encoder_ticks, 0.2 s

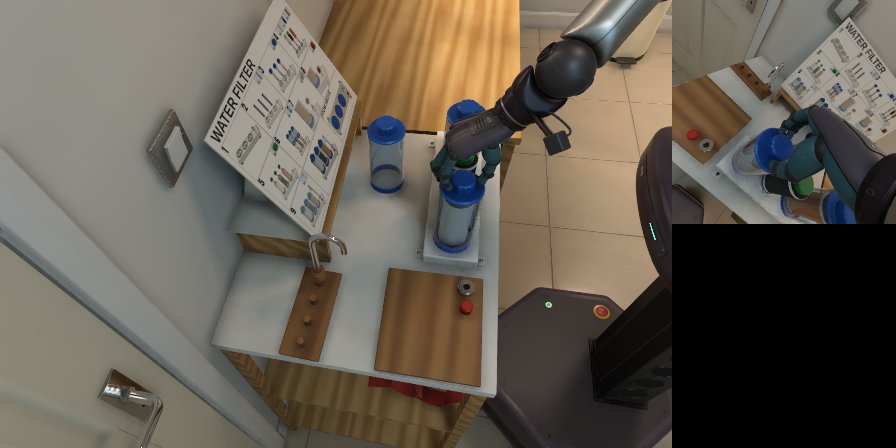R joints 75 49 80 135 75 -31 -114, 429 -4 221, 0 -1 -100, 98 22 0, 43, tips 16 17 125, 24 75 125, 7 75 125, -10 40 66, -22 40 59. Torso joints 799. Base. Camera 484 546 868, 19 -54 -82, -98 -20 -9
2907,2602,2953,3586,2899,1694,753,43,16,17,125,24,75,125,7,75,125,-10,40,66,-22,40,59,799,0,0,2048

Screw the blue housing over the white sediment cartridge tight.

2916,2598,2947,3578,2931,1731,683,36,15,22,125,24,70,125,7,74,125,-10,40,66,-21,40,59,799,0,0,2048
